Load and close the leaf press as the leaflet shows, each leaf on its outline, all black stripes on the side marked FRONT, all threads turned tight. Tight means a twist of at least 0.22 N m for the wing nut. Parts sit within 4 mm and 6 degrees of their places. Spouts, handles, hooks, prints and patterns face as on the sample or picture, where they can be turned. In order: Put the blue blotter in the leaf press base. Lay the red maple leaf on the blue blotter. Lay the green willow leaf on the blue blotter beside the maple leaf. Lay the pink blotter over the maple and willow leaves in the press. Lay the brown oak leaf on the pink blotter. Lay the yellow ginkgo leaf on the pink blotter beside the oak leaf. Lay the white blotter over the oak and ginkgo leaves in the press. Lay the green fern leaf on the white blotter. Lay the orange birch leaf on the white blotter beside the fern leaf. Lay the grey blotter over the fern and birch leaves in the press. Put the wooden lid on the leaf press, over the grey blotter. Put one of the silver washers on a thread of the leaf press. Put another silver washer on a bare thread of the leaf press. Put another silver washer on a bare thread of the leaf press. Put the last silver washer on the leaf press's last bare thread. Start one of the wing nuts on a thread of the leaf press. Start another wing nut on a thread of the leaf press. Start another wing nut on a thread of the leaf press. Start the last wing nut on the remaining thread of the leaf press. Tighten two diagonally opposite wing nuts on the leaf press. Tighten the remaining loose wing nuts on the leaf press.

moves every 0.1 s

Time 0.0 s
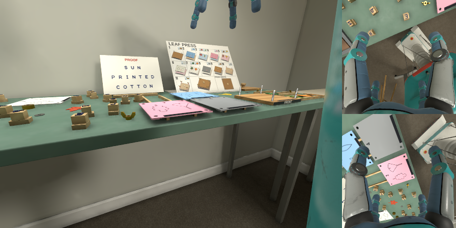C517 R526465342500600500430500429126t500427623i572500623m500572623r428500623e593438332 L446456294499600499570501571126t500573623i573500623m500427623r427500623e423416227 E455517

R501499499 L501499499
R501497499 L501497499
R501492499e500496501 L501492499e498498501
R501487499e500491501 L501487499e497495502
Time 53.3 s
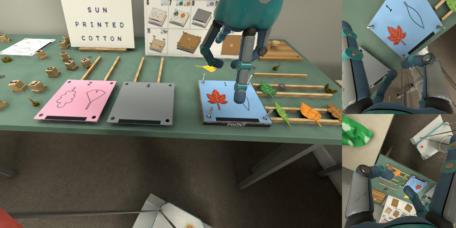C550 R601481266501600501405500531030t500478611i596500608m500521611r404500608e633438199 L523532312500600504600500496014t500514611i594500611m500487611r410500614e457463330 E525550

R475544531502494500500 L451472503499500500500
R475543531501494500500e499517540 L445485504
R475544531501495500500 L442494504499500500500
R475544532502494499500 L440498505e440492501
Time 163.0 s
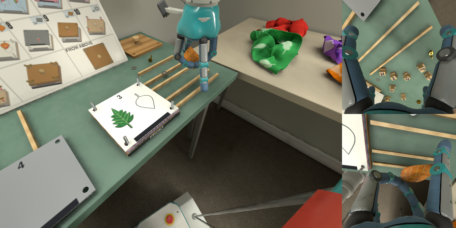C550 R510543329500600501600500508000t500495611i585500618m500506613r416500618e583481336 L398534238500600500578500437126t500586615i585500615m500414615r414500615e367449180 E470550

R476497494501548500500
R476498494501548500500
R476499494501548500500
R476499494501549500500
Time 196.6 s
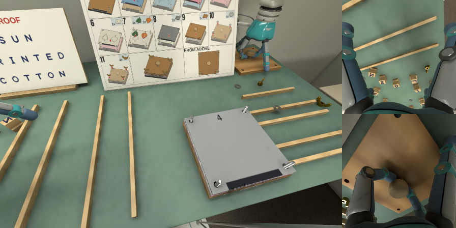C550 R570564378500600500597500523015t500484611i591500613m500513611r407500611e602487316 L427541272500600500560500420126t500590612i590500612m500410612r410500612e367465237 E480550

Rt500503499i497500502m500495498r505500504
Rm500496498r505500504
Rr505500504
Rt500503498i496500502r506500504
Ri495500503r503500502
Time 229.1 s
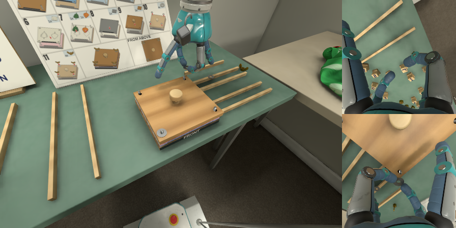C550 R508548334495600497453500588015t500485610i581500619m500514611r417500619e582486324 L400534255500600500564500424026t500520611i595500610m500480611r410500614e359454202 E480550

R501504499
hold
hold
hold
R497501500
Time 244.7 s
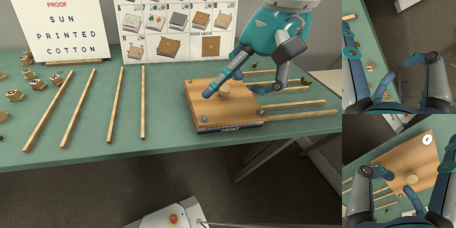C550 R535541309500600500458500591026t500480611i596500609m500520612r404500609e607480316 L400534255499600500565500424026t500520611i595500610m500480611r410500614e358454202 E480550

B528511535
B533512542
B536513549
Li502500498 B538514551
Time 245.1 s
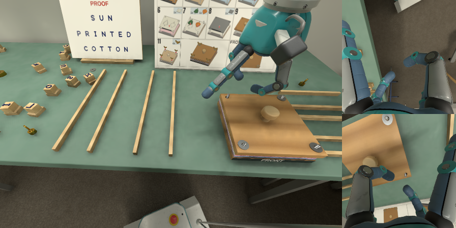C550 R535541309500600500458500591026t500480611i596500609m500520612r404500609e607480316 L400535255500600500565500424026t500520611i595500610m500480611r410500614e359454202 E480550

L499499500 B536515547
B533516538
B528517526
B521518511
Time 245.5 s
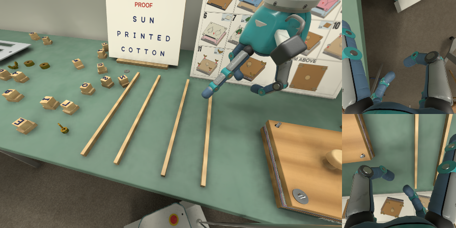C550 R535541309500600500458500591026t500480611i596500609m500520612r404500609e607480316 L400535255500600500565500424026t500520611i595500610m500480611r410500614e359454202 E480550

L500499500 B512519495
L501498499501501500500 B506520480
R502498496 B503520477
R501499498 L501498498500500500500 B502519476
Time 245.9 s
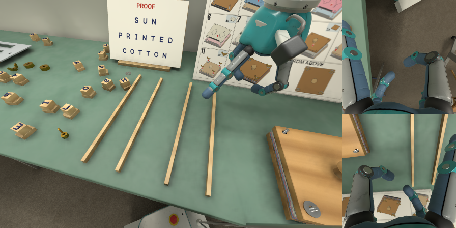C550 R535541309500600500458500591026t500480611i596500609m500520612r404500609e608480315 L400535255500600500564500424026t500520611i595500610m500480611r410500614e359454203 E480550

L500499500 B503518468
L500499501 B503517460
B503517448
L501499500 B504515441
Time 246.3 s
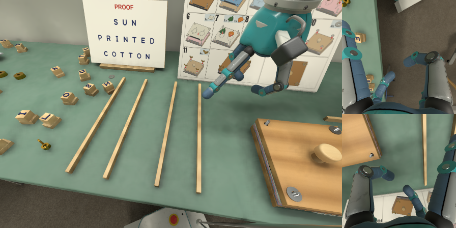C550 R535541309500600500458500591026t500480611i596500609m500520612r404500609e608480316 L400535255500600500565500424026t500520611i595500610m500480611r410500614e359454202 E480550

L501499500 B505514436
R501499500 B505512427
L500499501 B505511420
B506509420
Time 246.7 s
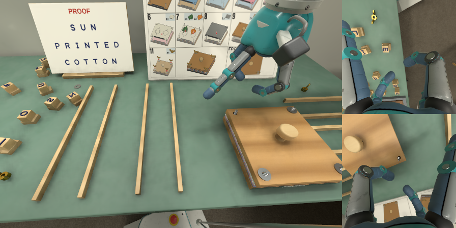C550 R536541309500600500458500591026t500480611i596500609m500520612r404500609e608480315 L400535256500600500565500424026t500520611i595500610m500480611r410500614e359454202 E480550

L500499500 B506507421
B507505417
B507504416
B507501420
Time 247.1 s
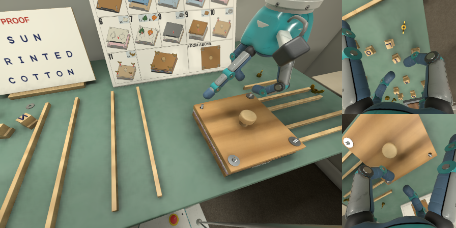C550 R536541309500600500458500591026t500480611i596500609m500520612r404500609e608480315 L400535256500600500565500424026t500520611i595500610m500480611r410500614e359454203 E480550

B506500425
B505498431
B504495439
B504494447
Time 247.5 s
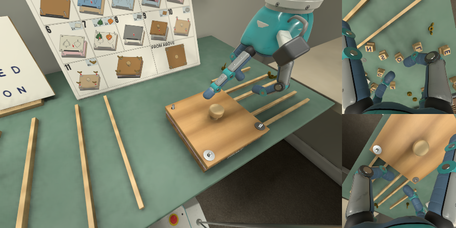C550 R536541309500600500458500591026t500480611i596500609m500520612r404500609e610480313 L400535256500600500565500424026t500520611i595500610m500480611r410500614e358454206 E480550

B503492457
L500499499 B502491468
B501490479
R500499500 B501489489
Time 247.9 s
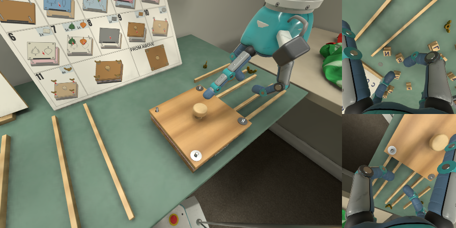C550 R536541309500600500458500591026t500480611i596500609m500520612r404500609e608480315 L400535255500600500565500424026t500520611i595500610m500480611r410500614e359454203 E480550

R499498499 L500498497
hold
L500499499
hold
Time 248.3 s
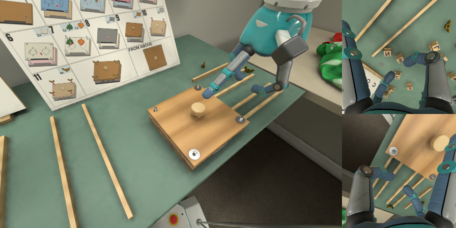C550 R535541309500600500458500591026t500480611i596500609m500520612r404500609e608480316 L400535255500600500565500424026t500520611i595500610m500480611r410500614e359454202 E480550

hold
hold
R501489499 L493500506500504500500 B500500500
R504479500500502500500 L485502514500509500500
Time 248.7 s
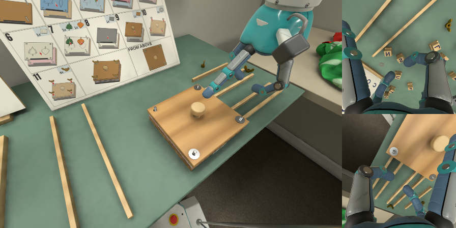C550 R535539309500600500458500591026t500480611i596500609m500520612r404500609e608479315 L399535256500600500563500422026t500520611i595500610m500480611r410500614e359454202 E480550

R513471502500507500500 L477505522500515500500
R522469506500512500500 L469509529500519500500
R536477510500518500500 L466516533500521500500
R546488511500524500500 L466524531501521500500
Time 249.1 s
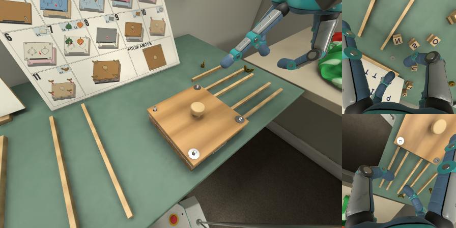C550 R545528311500600500474500597026t500480611i596500609m500520612r404500609e618468310 L387540268500600500541499409026t500520611i595500610m500480611r410500614e359457207 E480550

R544503508500522500500 L475535523501516500500
R533513507500517500500 L484542514500510501500
R518516504500510499500 L492537507500505501500
R507514501 L497527502
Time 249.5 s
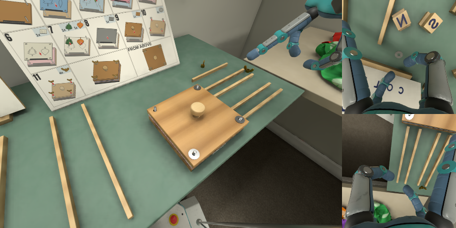C550 R559532315500600500500500600026t500480611i596500609m500520612r404500609e628462300 L379556276500600499525499403026t500520611i595500610m500480611r410500614e360467215 E480550

R502508499 L500516500
L501508499
R500499500
L500500499
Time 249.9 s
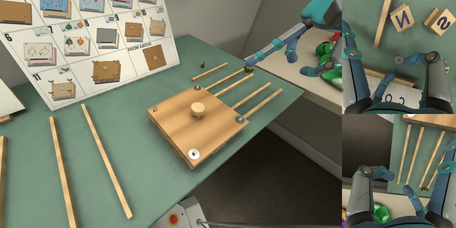C550 R559535315500600500500500600026t500480611i596500609m500520612r404500609e628463300 L379561276500600500525500403026t500520611i595500610m500480611r410500614e360470216 E480550

hold
hold
hold
L501506500e501501504
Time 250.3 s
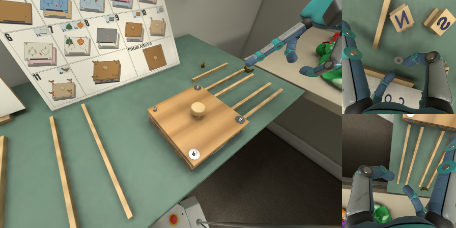C550 R559535315500600500500500600026t500480611i596500609m500520612r404500609e628463300 L379561276500600500525500403026t500520611i595500610m500480611r410500614e360470216 E480550

L501512500500501500500
L501513500
R501499499 L501510499
L501505499
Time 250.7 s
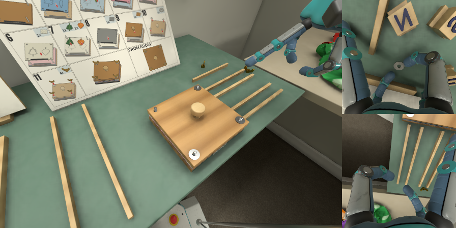C550 R559535315500600500500500600026t500480611i596500609m500520612r404500609e628463300 L379567276500600500524500403026t500520611i595500610m500480611r410500614e361473218 E480550

hold
Lr495500496
hold
Lr494500495
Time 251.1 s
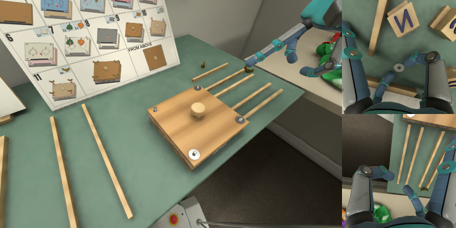C550 R560535315500600500500500600026t500480611i596500609m500520612r404500609e628463300 L379567276500600500524500403026t500520611i595500610m500480611r408500612e361473218 E480550

L500500500
L500501500t500496500m500504500
Lt500495500
Lm500504500
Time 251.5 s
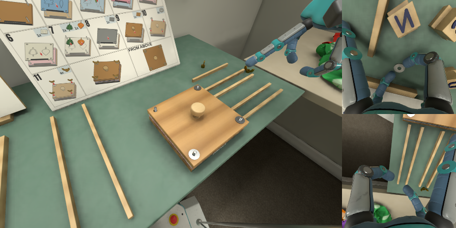C550 R560535315500600500500500600026t500480611i596500609m500520612r404500609e628463300 L379568276500600500524500403021t500517611i595500610m500483611r404500609e361474218 E480550

L500501499t500496501m500504501
Lt500497501m500504501
Lt500497501m500504501
Lt500500499i501500499m500501499
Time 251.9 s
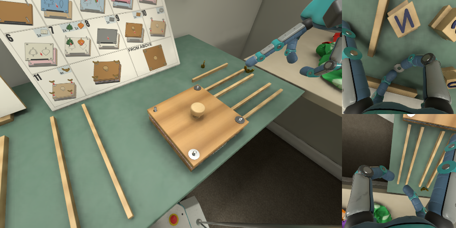C550 R560535315500600500500500600026t500480611i596500609m500520612r404500609e628463300 L379568276500600500524500403015t500514611i595500610m500485611r404500608e361473218 E480550

Lt500498498i499500500m500505497r502500502
Lt500498497i496500503m500505496r505500504
Lt500497498i495500504r507500506
Li495500504
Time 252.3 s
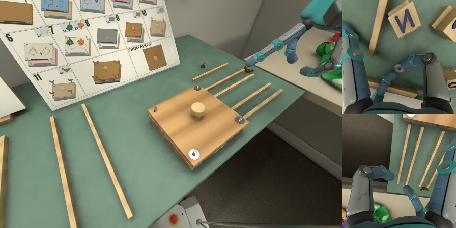C550 R560535315500600500500500600026t500480611i596500609m500520612r404500609e628463300 L379568276500600500524500403015t500514610i592500612m500486610r407500611e361474218 E480550

Lr505500504
hold
L499502499i495500504r506500504
hold
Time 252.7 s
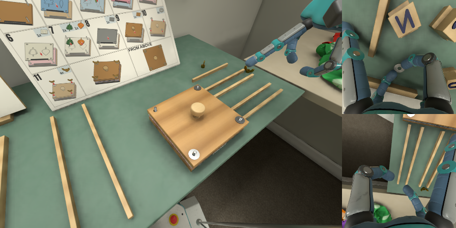C550 R560535315500600500500500600026t500480611i596500609m500520612r404500609e628463300 L379568276500600500524500403015t500514610i592500612m500486610r408500612e361474218 E480550

L499501499
hold
hold
Rt500498502i499500501m500502502r501500501
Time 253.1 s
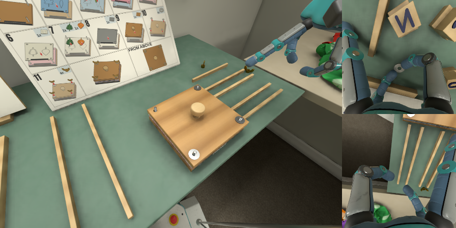C550 R560535315500600500500500600026t500480611i596500609m500520612r404500609e628463300 L379568276500600500524500403015t500514610i592500612m500486610r408500612e361474218 E480550

Rt500487510i494500505m500513509r506500505
Rt500469514i486500510m500532514r515500510
Rt500456511i480500513m500544511r520500513
Rt500460503i482500510m500541503r518500510
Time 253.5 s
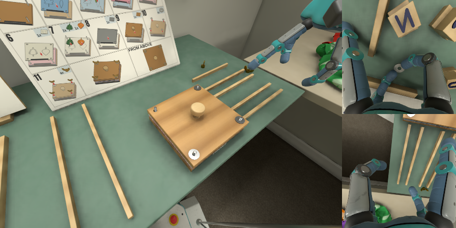C550 R560535315500600500500500600079t500454625i585500617m500546625r416500617e628463300 L379568276500600500524500403015t500514610i592500612m500486610r408500612e361474218 E480550

Rt500474498m500527498
hold
hold
hold
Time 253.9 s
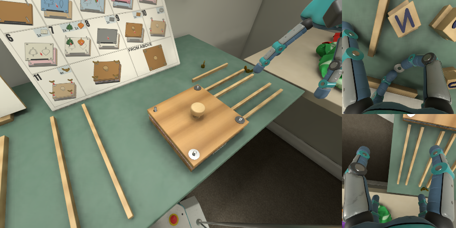C550 R560535315500600500500500600126t500428623i574500623m500572623r426500623e628463300 L379568276500600500524500403015t500514610i592500612m500486610r408500612e361474218 E480550

Rt500510500i491500501m500492500r509500501 L500491499
Rt500512500i487500500m500489500r513500500 L500478499
Rt500511500i488500500m500489500r512500500 L501463500m500505498r506500504
Rt500508499i490500499m500490499r510500499 L505452501r506500504
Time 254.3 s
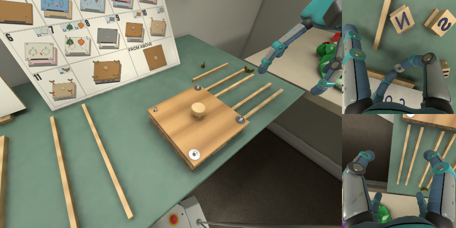C550 R560535315500600500500500600110t500439624i562500624m500562624r438500624e628463300 L379559276500600500524500403015t500514611i587500616m500486610r413500616e360469216 E480550

Rt500506500i489500500m500490500r511500500 L517448504500498500500
Rt500505500i489500500m500490500r512500500 L530451507500496499500m500505497r506500503
Rt500505500i488500500m500489500r512500500 L544466511500495499500
Rt500506500i489500500m500489500r512500500 L555481514500495499500
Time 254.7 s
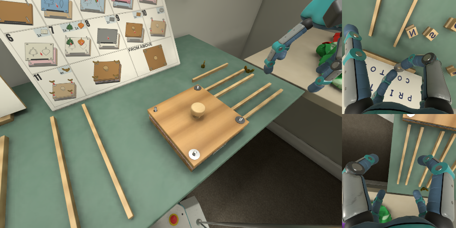C550 R560535315500600500500500600093t500445623i550500623m500551624r450500623e628463300 L391540279500600500529500404015t500514610i587500616m500486611r420500620e360461218 E480550

Rt500507500i488500500m500489500r512500500 L560492515500495499500
Rt500508500i488500500m500489500r512500500 L560497515500494499500e516510544
Rt500508500i489500500m500488500r510500500 L560499515501494499500
Rt500509500i495500500m500495500r505500500 L560499514501494499500
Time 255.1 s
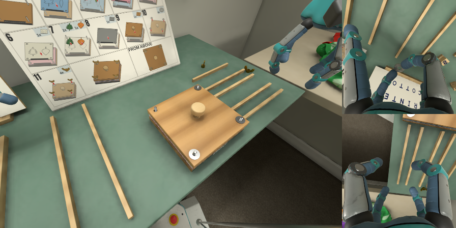C550 R560535315500600500500500600071t500454623i537500623m500539624r463500623e628463300 L417538286501600501536500407015t500514610i587500616m500486611r421500620e366465236 E480550

Rt500511500i496500500m500494500r504500500 L561499514500493498500
Rt500503499m500497499 L560499515500493499500
Rt500504499i491500498m500490498r509500498 L560499515501494499500
Rt500504500i499500500m500498500r501500500 L560499514501494499500
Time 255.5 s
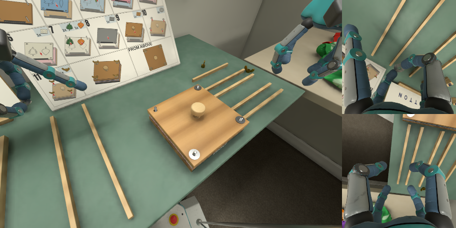C550 R560535315500600500500500600058t500462623i533500623m500533623r468500623e628463300 L443538292503600501545500411015t500514610i587500616m500486611r421500620e380472255 E480550

Rt500503500i497500499m500497499r503500499 L560499514501494499500
Rt500507499i494500498m500494498r506500498 L560498515501494499500
Rt500501500i501500500m500501500r499500500 L560498515501494499500
Rt500502500i503500501m500503501r497500501 L559500514501494499500
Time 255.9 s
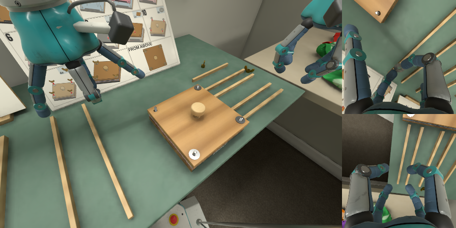C550 R560535315500600500500500600048t500467622i528500622m500528622r472500622e628463300 L466538298503600502552500415015t500514610i587500616m500486611r421500620e401475270 E480550

L555506512500495499500
L548513511500495499500
Rm500502500r498500500 L529521507
L511525502501499500500
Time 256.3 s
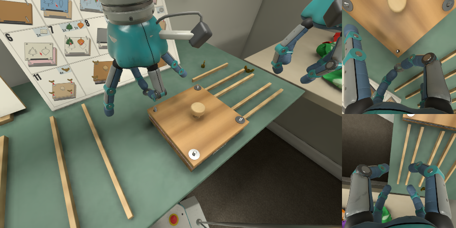C550 R559535315500600500500500600051t500467623i532500623m500532623r468500623e628463300 L489544304504600502559500419015t500514610i587500616m500486611r421500620e419480276 E480550

L502519499
L500509499
L500504500
hold
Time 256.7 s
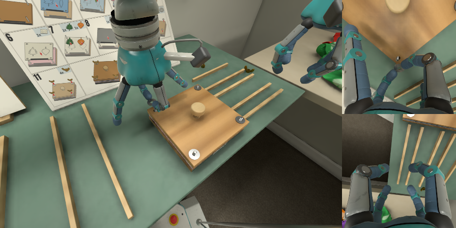C550 R559535315500600500500500600052t500468623i532500623m500533623r467500623e628463300 L489550304504600503559500419015t500514610i587500616m500486611r421500620e421483276 E480550

hold
L500499499
hold
hold
L502501501
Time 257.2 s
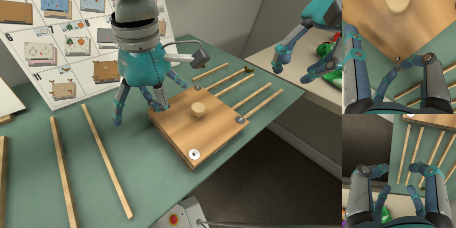C550 R560535315500600500500500600052t500468623i532500623m500533623r467500623e628463300 L489550304504600503559500419015t500514610i587500616m500486611r421500620e421483275 E480550

L504503503
L503505502
L501506500
L501506499
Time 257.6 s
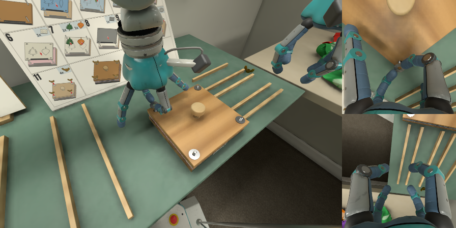C550 R560535315500600500500500600052t500468623i532500623m500533623r467500623e628463300 L490553305504600503559500419015t500514610i587500616m500486611r421500620e423484275 E480550

L501504500
L500503500
L500504499
L500504499
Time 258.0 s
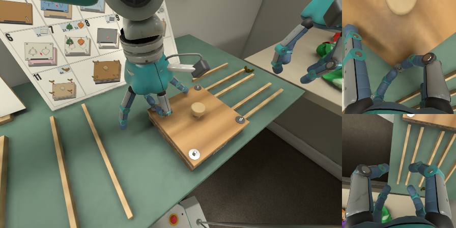C550 R560535315500600500500500600052t500468623i532500623m500533623r467500623e628463300 L491555305504600503559500419015t500514610i587500616m500486611r421500620e423486275 E480550

L500504499
hold
hold
hold
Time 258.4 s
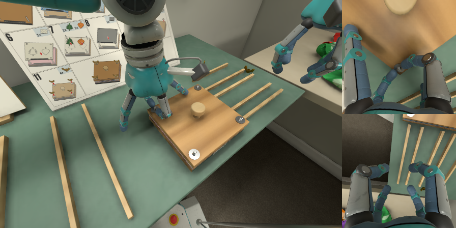C550 R560535315500600500500500600052t500468623i532500623m500533623r467500623e628463300 L491557305504600503559500419015t500514610i587500616m500486611r421500620e423486275 E480550

L500499500t500499499m500503498
Lt500501500m500501500
Lt500502500m500498500
Lt500503500m500497500
